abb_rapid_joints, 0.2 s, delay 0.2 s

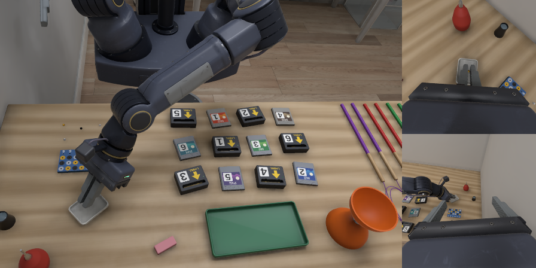R joints 25 -41 -5 131 27 29 113, 330 -352 319, 88 -5 -48, 4 -99 17, 110. L joints -21 76 34 65 109 -33 25, 565 -260 37, 37 -49 -79, -80 -61 0, 5. Torso joints 377. Camera 879 -174 666, -57 24 -79, 22 96 14
T_ROB_R: MoveAbsJ [25.2,-40.9,-4.8,131.4,26.5,29.1,113.4], vmax, fine, tool0;
T_ROB_R: g_MoveTo 110.0;
T_ROB_L: MoveAbsJ [-20.9,76.3,34.4,65.1,109.4,-33.1,24.9], vmax, fine, tool0;
T_ROB_L: g_MoveTo 5.5;
Set_torso [377.3];

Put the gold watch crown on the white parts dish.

T_ROB_L: MoveAbsJ [-20.8,77.9,33.5,64.3,108.6,-32.0,25.5], vmax, fine, tool0;
T_ROB_L: g_MoveTo 6.5;
